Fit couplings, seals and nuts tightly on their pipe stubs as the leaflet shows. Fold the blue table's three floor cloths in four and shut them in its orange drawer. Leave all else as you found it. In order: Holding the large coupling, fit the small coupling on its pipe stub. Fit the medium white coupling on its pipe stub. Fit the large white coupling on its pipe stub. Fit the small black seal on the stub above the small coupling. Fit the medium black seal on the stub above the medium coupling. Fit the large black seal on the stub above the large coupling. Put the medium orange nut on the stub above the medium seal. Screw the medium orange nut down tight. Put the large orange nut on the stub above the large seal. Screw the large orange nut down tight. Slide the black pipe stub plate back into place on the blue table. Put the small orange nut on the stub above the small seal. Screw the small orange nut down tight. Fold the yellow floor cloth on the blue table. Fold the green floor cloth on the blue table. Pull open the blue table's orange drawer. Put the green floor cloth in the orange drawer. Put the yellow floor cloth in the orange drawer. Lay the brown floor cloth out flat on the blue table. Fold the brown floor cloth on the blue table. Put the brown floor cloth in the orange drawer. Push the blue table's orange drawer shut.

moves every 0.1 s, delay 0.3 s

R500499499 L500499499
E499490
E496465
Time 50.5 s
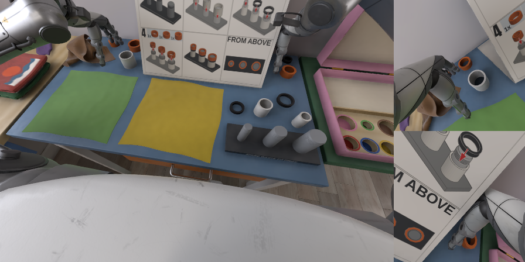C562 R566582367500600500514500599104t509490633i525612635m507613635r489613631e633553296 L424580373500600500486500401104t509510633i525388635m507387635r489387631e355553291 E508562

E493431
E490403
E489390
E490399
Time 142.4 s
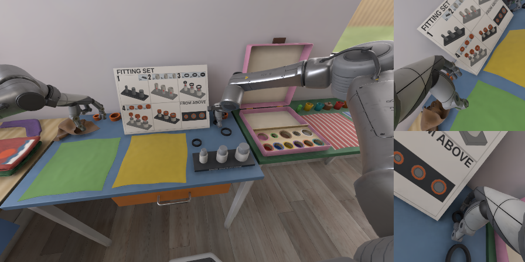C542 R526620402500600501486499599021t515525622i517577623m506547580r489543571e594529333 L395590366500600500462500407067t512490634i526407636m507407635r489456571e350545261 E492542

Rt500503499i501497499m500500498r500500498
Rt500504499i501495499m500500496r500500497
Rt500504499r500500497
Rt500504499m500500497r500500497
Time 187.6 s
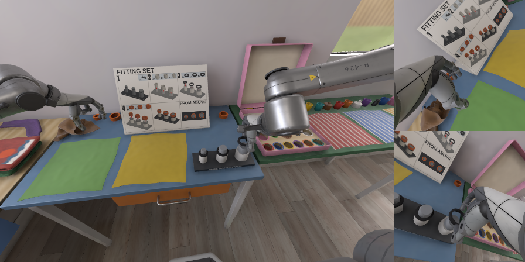C542 R545595344500600505504495600027t515520623i517579624m507547578r489544570e622508305 L394590366500600500462500407067t512490634i526407636m507407635r489456571e349545262 E492542

hold
hold
R501500499
Rt500501500
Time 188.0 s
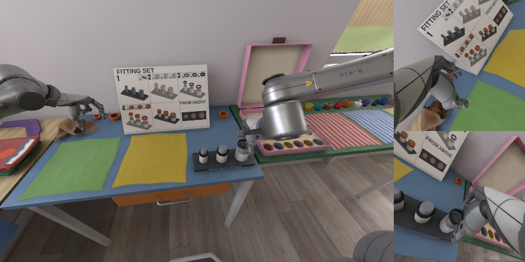C542 R545598343500600505504495600027t515520623i517579624m507547578r489544570e621510307 L394590366500600500462500407067t512490634i526407636m507407635r489456571e349545261 E492542

R501501499t500501500i500499500
R501501498t500499500i500501500
hold
R500500499t500499500i500501500
Rt500499501i500501500
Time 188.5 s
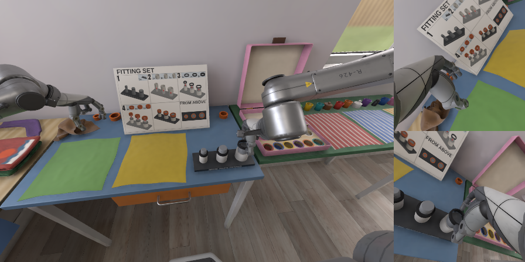C542 R545599343500600505504495600027t515520623i517579624m507547578r489544570e621510307 L394590366500600500462500407067t512490634i526407636m507407635r489456571e349545262 E492542

R500500499
R501501499
R501502499
R501502499i500502500m500500502r500500502
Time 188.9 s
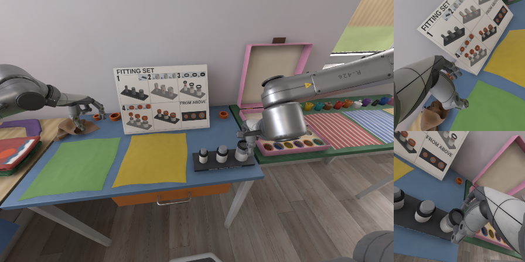C542 R545599343500600505504495600030t514518623i517581624m507547578r489544570e621510307 L394590366500600500462500407067t512490634i526407636m507407635r489456571e349545262 E492542

R500502499t500504499i500498499m500500501r500500501
R500502499t500506499i500495499m500500497r500500497
R500502499t500505499r500500497
R501502499t500504499m500500497r500500497
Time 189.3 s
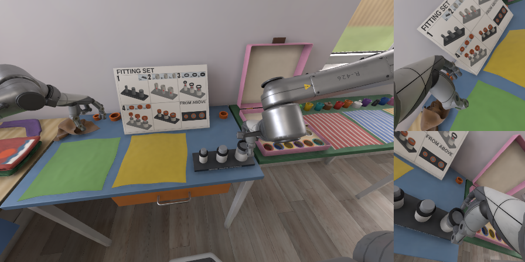C542 R545600343500600505504495600031t514518624i516583624m507547580r489544571e621510307 L394590366500600500462500407067t512490634i526407636m507407635r489456571e349545262 E492542

R501502499t500505498i501496498m500500497r500500497
Rt500498499i500503500m500500504r500500504
hold
Rt499497501i499504501r500500504
